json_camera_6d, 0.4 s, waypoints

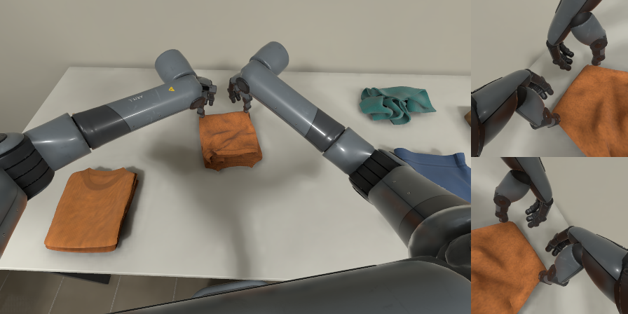R 18 -176 753, 2 60 80, -52 -68 52, 45, tips 17 17 124, 26 78 125, 6 79 124, -15 78 121. L -98 -160 744, 1 61 79, -24 77 -59, 44, tips 17 -17 123, 26 -77 125, 6 -78 125, -15 -78 121. Base. Head -9 56. Camera 1401, 0 -56 -83
{"right": {"position": [0.018, -0.176, 0.753], "rotation": [-0.852, 0.432, -0.296, -0.523, -0.677, 0.517], "gripper": 0.045, "thumb": [0.017, 0.017, 0.124], "index": [0.026, 0.078, 0.125], "middle": [0.006, 0.079, 0.124], "ring": [-0.015, 0.078, 0.121]}, "left": {"position": [-0.098, -0.160, 0.744], "rotation": [0.972, 0.184, -0.149, -0.236, 0.772, -0.590], "gripper": 0.044, "thumb": [0.017, -0.017, 0.123], "index": [0.026, -0.077, 0.125], "middle": [0.006, -0.078, 0.125], "ring": [-0.015, -0.078, 0.121]}, "base": [0.000, 0.000, 0.000], "head": [-0.157, 0.979]}

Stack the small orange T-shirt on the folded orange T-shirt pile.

{"right": {"position": [0.016, -0.161, 0.778], "rotation": [-0.848, 0.442, -0.294, -0.528, -0.646, 0.552], "gripper": 0.042, "thumb": [0.017, 0.018, 0.123], "index": [0.026, 0.076, 0.125], "middle": [0.006, 0.076, 0.124], "ring": [-0.015, 0.076, 0.121]}, "left": {"position": [-0.093, -0.146, 0.770], "rotation": [0.973, 0.180, -0.142, -0.229, 0.741, -0.631], "gripper": 0.038, "thumb": [0.017, -0.019, 0.123], "index": [0.026, -0.075, 0.124], "middle": [0.006, -0.076, 0.125], "ring": [-0.015, -0.076, 0.121]}, "base": [0.000, 0.000, 0.000], "head": [-0.156, 0.977]}
